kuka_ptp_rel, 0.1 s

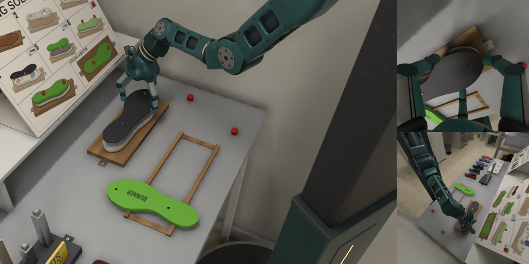R joints -10 25 55 37 -59 114, 536 138 67, 0 1 -100, -47 -88 -1, 97, tips 0 -58 153, 44 26 152, -53 31 153. Torso joints 836. Base. Camera -366 593 934, 57 -43 -71, -54 -84 8

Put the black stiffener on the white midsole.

PTP_REL {A1 0.02, A2 0.67, A3 -2.09, A4 0.54, A5 1.10, A6 -1.02}
GRIP(82.2)
SET_thumb({thumb_x 0.0, thumb_y -7.0, thumb_z 0.0})
SET_index({index_x 5.0, index_y 5.0, index_z 1.0})
SET_middle({middle_x -6.0, middle_y 5.0, middle_z 0.0})
